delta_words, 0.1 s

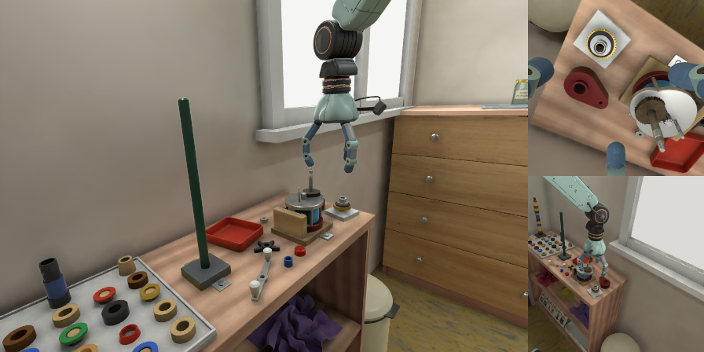R 156 146 592, 0 100 0, -69 0 -72, 97, tips 0 -62 147, 47 27 147, -47 27 147. Base. Camera 289, -1 28 96, 100 5 0

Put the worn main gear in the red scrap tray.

R left 37 up 18 near 19 tipaway 0 close 18t500508500i490494500m510494500 B500500500
